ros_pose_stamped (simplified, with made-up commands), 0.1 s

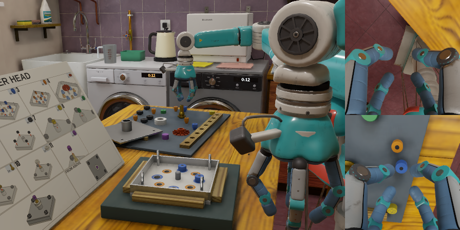R 273 -668 65, 1 1 -100, -94 -33 -1, 31, tips 0 -22 123, 22 0 123, 0 22 123, -22 0 123. L 379 301 146, 1 0 -100, 88 -47 1, 38, tips 0 25 123, 25 0 123, 0 -26 123, -25 0 123. Base. Camera 606 666 383, -20 -94 -27, -98 21 -1
right_pose: {position: {x: 0.2733, y: -0.6684, z: 0.0652}, orientation: {x: -0.816, y: 0.577, z: -0.001, w: 0.006}}
right_gripper: {position: 0.0312}
right_thumb: {thumb_x: 0.0000, thumb_y: -0.0224, thumb_z: 0.1229}
right_index: {index_x: 0.0215, index_y: 0.0000, index_z: 0.1233}
right_middle: {middle_x: 0.0000, middle_y: 0.0222, middle_z: 0.1231}
right_ring: {ring_x: -0.0219, ring_y: 0.0000, ring_z: 0.1231}
left_pose: {position: {x: 0.3785, y: 0.3013, z: 0.1458}, orientation: {x: 0.857, y: 0.516, z: 0.002, w: 0.002}}
left_gripper: {position: 0.0377}
left_thumb: {thumb_x: 0.0000, thumb_y: 0.0252, thumb_z: 0.1228}
left_index: {index_x: 0.0253, index_y: 0.0000, index_z: 0.1233}
left_middle: {middle_x: 0.0000, middle_y: -0.0259, middle_z: 0.1234}
left_ring: {ring_x: -0.0253, ring_y: 0.0000, ring_z: 0.1233}
base: {forward: 0.0000, left: 0.0000, turn_left: 0.000}

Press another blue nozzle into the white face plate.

right_pose: {position: {x: 0.2736, y: -0.6685, z: 0.0575}, orientation: {x: -0.816, y: 0.577, z: -0.003, w: 0.005}}
right_gripper: {position: 0.0313}
right_thumb: {thumb_x: 0.0000, thumb_y: -0.0217, thumb_z: 0.1227}
right_index: {index_x: 0.0214, index_y: 0.0000, index_z: 0.1227}
right_middle: {middle_x: 0.0000, middle_y: 0.0223, middle_z: 0.1230}
right_ring: {ring_x: -0.0220, ring_y: 0.0000, ring_z: 0.1230}
left_pose: {position: {x: 0.3787, y: 0.3016, z: 0.1458}, orientation: {x: 0.857, y: 0.516, z: 0.002, w: 0.002}}
left_gripper: {position: 0.0380}
left_thumb: {thumb_x: 0.0000, thumb_y: 0.0253, thumb_z: 0.1228}
left_index: {index_x: 0.0262, index_y: 0.0000, index_z: 0.1231}
left_middle: {middle_x: 0.0000, middle_y: -0.0261, middle_z: 0.1231}
left_ring: {ring_x: -0.0262, ring_y: 0.0000, ring_z: 0.1231}
